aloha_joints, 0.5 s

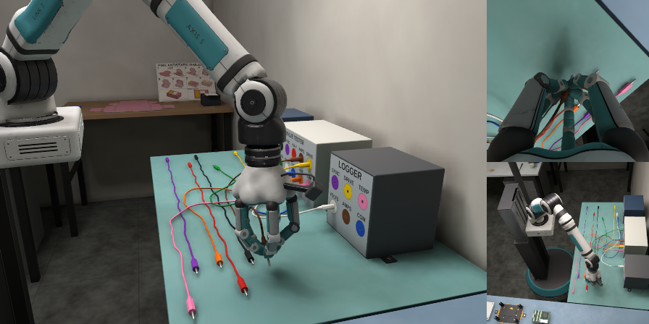R joints 47 43 91 -6 41 163, 459 -457 56, -1 -10 -99, -90 43 -4, 6, tips 0 -12 143, 13 -5 144, 6 6 142, -5 12 143, -12 -7 144. Torso joints 666. Base. Camera 217 -1003 393, 33 90 -29, 94 -35 -1
[0.823, 0.758, 1.588, -0.113, 0.724, 2.847, 0.04, 0.000, -0.012, 0.143, 0.013, -0.005, 0.144, 0.006, 0.006, 0.142, -0.005, 0.012, 0.143, -0.012, -0.007, 0.144, 0.666, 0.000, 0.000, 0.000]

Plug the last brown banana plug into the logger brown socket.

[0.816, 0.745, 1.600, -0.112, 0.729, 2.854, 0.00, 0.000, -0.003, 0.138, -0.003, 0.001, 0.132, -0.004, -0.004, 0.133, 0.002, -0.002, 0.133, 0.006, 0.004, 0.131, 0.666, 0.000, 0.000, 0.000]
